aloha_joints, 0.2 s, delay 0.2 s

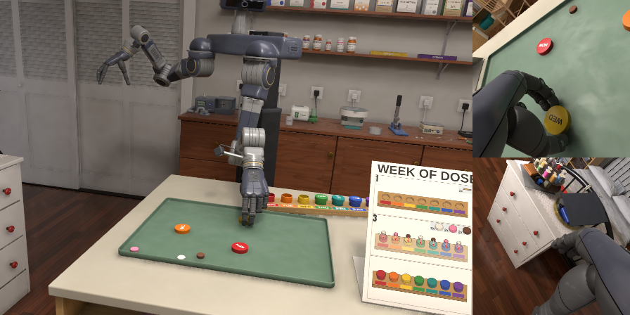R joints 80 78 -53 115 68 -100 36, 420 -370 1101, 0 0 -100, 97 -26 0, 96, tips 15 -12 123, 21 106 124, 4 106 125, -13 107 122, -28 104 102. L joints 23 15 34 99 -9 -74 0, 353 548 819, 0 0 -100, -51 -86 0, 41, tips 15 -17 125, 24 -74 125, 7 -74 125, -10 -40 66, -21 -39 60. Torso joints 575. Base. Camera 1013 1368 1290, -57 -77 -27, -81 58 7
[0.393, 0.259, 0.593, 1.720, -0.155, -1.285, 0.007, 0.43, 0.015, -0.017, 0.125, 0.024, -0.074, 0.125, 0.007, -0.074, 0.125, -0.010, -0.040, 0.066, -0.021, -0.039, 0.060, 1.392, 1.369, -0.925, 2.004, 1.183, -1.747, 0.633, 1.00, 0.015, -0.012, 0.123, 0.021, 0.106, 0.124, 0.004, 0.106, 0.125, -0.013, 0.107, 0.122, -0.028, 0.104, 0.102, 0.575, 0.000, 0.000, 0.000]

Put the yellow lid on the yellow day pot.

[0.393, 0.258, 0.593, 1.719, -0.154, -1.283, 0.008, 0.23, 0.015, -0.026, 0.123, 0.024, -0.068, 0.125, 0.007, -0.068, 0.125, -0.010, -0.041, 0.065, -0.021, -0.039, 0.059, 1.392, 1.369, -0.925, 2.004, 1.183, -1.747, 0.633, 1.00, 0.015, -0.012, 0.123, 0.021, 0.106, 0.124, 0.004, 0.106, 0.125, -0.013, 0.107, 0.122, -0.028, 0.104, 0.102, 0.575, 0.000, 0.000, 0.000]
